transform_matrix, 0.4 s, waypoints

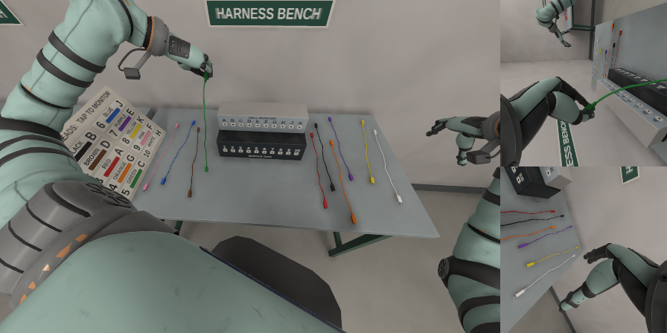R 549 -277 312, 21 -34 -92, 85 52 1, 81, tips 13 -10 103, 18 89 104, 3 90 105. L 428 346 416, 64 16 -76, -25 97 -1, 1, tips 12 -30 104, 13 -49 105, 5 -38 53. Base. Head 26 53. Camera 73 34 631, 52 27 -81, 45 -90 -1
right matrix: -0.477 0.852 0.215 0.549 0.781 0.523 -0.340 -0.277 -0.403 0.006 -0.915 0.312; gripper: 0.081; thumb: 0.013 -0.010 0.103; index: 0.018 0.089 0.104; middle: 0.003 0.090 0.105
left matrix: -0.731 -0.246 0.637 0.428 -0.190 0.969 0.156 0.346 -0.656 -0.007 -0.755 0.416; gripper: 0.001; thumb: 0.012 -0.030 0.104; index: 0.013 -0.049 0.105; middle: 0.005 -0.038 0.053
base: 0.000 0.000 0.000
head: 0.462 0.922

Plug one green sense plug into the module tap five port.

right matrix: -0.476 0.853 0.215 0.549 0.781 0.523 -0.341 -0.277 -0.403 0.005 -0.915 0.312
left matrix: -0.811 -0.286 0.511 0.420 -0.241 0.958 0.155 0.434 -0.533 0.003 -0.846 0.365; gripper: 0.000; thumb: 0.014 -0.043 0.100; index: 0.015 -0.037 0.100; middle: 0.005 -0.038 0.052
